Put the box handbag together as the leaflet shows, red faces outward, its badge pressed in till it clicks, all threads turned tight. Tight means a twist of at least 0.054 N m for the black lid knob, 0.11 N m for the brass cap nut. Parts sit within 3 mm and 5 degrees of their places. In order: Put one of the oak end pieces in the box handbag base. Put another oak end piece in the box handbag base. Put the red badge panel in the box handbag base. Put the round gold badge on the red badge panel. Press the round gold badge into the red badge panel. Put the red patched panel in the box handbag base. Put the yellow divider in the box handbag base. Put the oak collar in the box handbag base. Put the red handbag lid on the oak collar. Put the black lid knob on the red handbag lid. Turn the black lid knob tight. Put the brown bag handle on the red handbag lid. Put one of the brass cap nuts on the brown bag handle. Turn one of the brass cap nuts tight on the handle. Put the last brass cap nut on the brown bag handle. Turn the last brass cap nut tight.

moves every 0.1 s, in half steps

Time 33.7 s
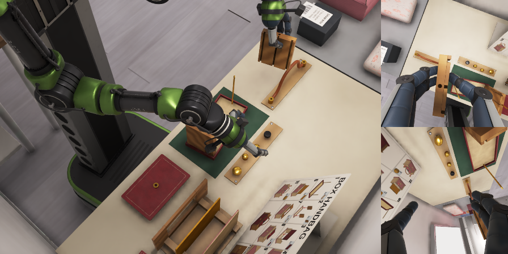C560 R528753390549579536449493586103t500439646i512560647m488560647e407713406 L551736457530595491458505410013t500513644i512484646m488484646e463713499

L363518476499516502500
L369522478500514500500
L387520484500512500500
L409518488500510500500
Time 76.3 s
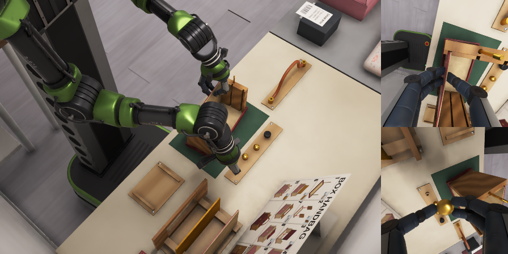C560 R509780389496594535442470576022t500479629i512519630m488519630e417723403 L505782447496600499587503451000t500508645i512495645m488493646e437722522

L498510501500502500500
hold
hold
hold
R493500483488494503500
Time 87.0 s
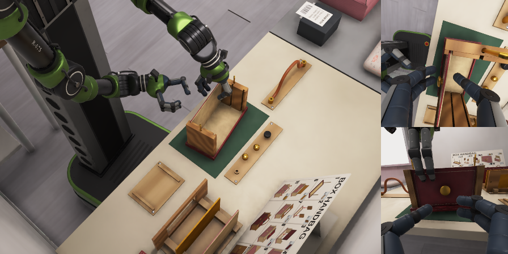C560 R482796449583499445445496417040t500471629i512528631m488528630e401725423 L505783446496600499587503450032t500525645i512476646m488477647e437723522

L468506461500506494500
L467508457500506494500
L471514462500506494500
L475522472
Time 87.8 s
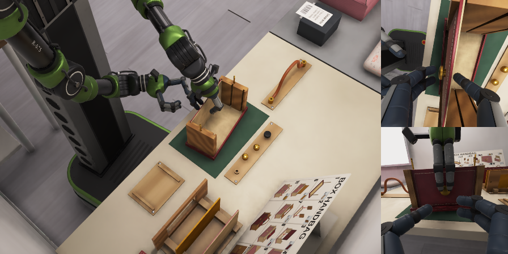C560 R482796449583499445445496417040t500471629i512528631m488528630e401725423 L498791438501600500585499447032t500525645i512476646m488476647e443723523

L498526501
hold
hold
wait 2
Lt500496500i500504500m500505500
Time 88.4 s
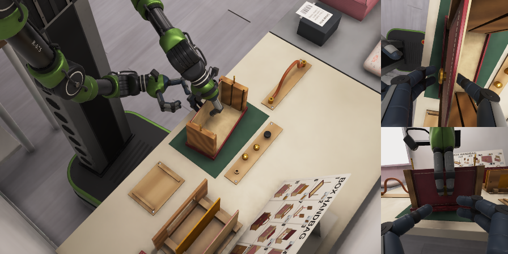C560 R482796449584499445445496417040t500471629i512528631m488528630e401725423 L498793438501600500585499447032t500525645i512476646m488476647e443723522

hold
Lt500496500i500504500m500505500
Lt500496500i500504500m500505500
Lt500496500i500504500m500505500
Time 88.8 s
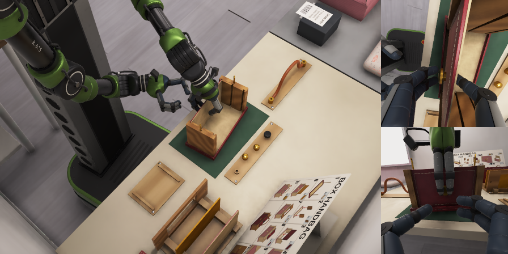C560 R482796449584499445445496417040t500471629i512528631m488528630e401725423 L498793438501600500585499447022t500521645i512481646m488482647e443723522

Lt500496500i500504500m500505500
Lt500496501i500504501m500501500
Lt500496500i500504500
Lt500495500i500499500m500500499
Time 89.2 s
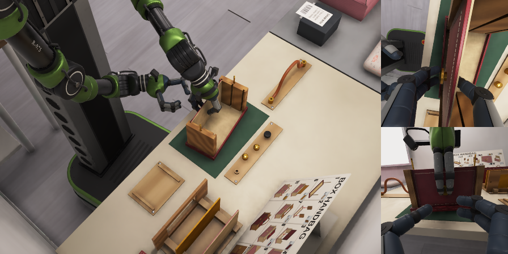C560 R482796449584499445445496417040t500471629i512528631m488528630e401725423 L498793438501600500585499447015t500515646i512484647m488483647e443723522

Lt500497499i500503499m500504499
Lt500490495i500510496m500511496
Lt500481491i500518493m500518493
Lt500475486i500522490m500523490
hold
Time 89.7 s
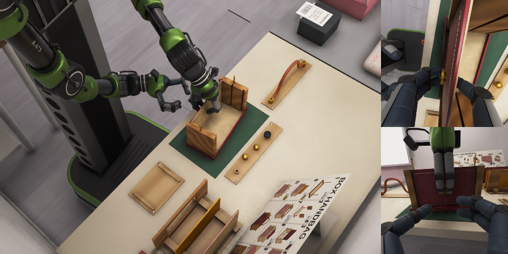C560 R482796449584499445445496417040t500471629i512528631m488528630e401725423 L498794438500600500585499447010t500513644i512486646m488486646e443723522

hold
Li500520491
hold
hold
hold
hold
hold
hold
hold
hold
hold
hold
hold
Lt500477488
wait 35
Lm500521490
hold
hold
hold
hold
hold
hold
hold
hold
hold
hold
hold
hold
hold
hold
Li500521491
hold
hold
hold
hold
hold
hold
Rt500500501m500500501
Rt500493507i500506507m500506507
Rt500478515i500521515m500521515
Rt500464515i500531515m500531515
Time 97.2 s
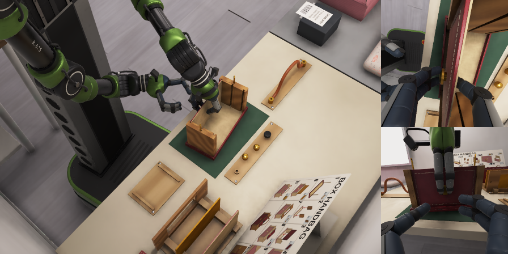C560 R482796449583499445445496417058t500462638i512537639m488537639e401725423 L498794438500600500585500447010t500513644i512487646m488486646e443723522

Rt500464508i500533508m500533508
Rm500521502
Rt500489499i500512500m500512500
Ri500506499m500507499
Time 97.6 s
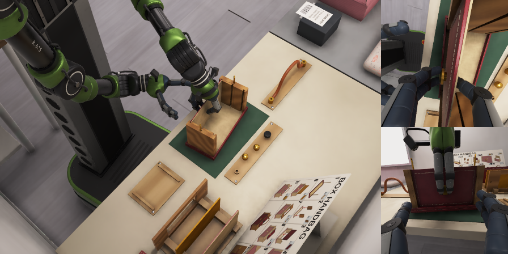C560 R482796449583499445445496417126t500426646i512570647m488570647e401725423 L498794438500600500585500447010t500513644i512487646m488486646e443723522

hold
hold
Ri500501500
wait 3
Rt500506500i500495500m500494500 Lt500484493i500515494m500515494
Rt500512500i500488500m500488500 Lt500495498i500504498m500505498
Rt500511500i500488500m500488500 Lt500501500i500499500m500499500
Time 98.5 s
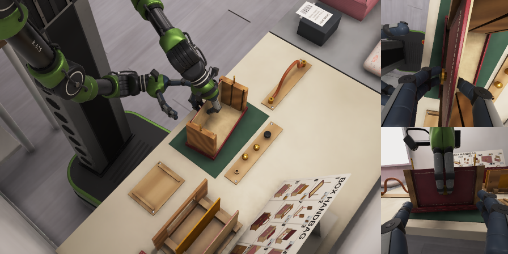C560 R482796449583499445445496417119t500431646i512568647m488567647e401725423 L498793438500600500585500447011t500514645i512486646m488486646e443723522

Rt500510500i500489500m500489500 Lt500502500i500498500m500498500
Rt500510500i500489500m500489500 Lt500503500i500497500m500497500
Rt500510500i500489500m500488500 Lt500504500i500496500m500496500
Rt500510500i500489500m500488500 Lt500506500i500495500m500494500
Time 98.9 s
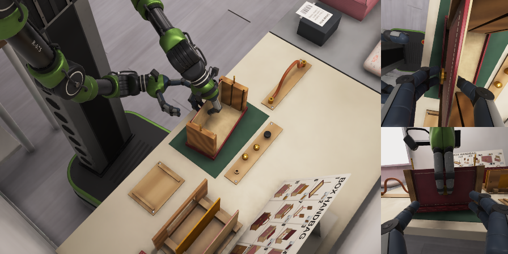C560 R482796449584499445445496417091t500444646i512553647m488553647e401725423 L498793438501600500585499447018t500518645i512483646m488483646e443723522

Rt500510500i500489500m500488500
Rt500510500i500489500m500488500 Li500497500
Rt500510500i500489500m500488500 Lm500499500
Rt500511500i500488500m500488500
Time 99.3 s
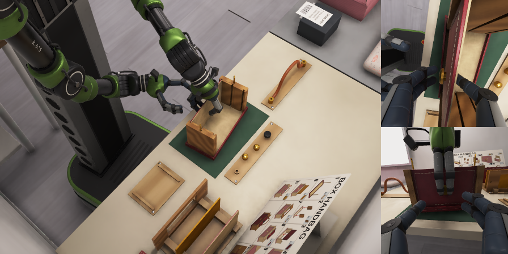C560 R482796449584499445445496417065t500456646i512540647m488538647e401725423 L498793438501600500585499447027t500522645i512479646m488478646e443723522

Rt500511500i500488500m500488500 Lt500501500
Rt500512500i500488500m500488500
Rt500513500i500487500m500489500
Rt500512500i500494500m500494500
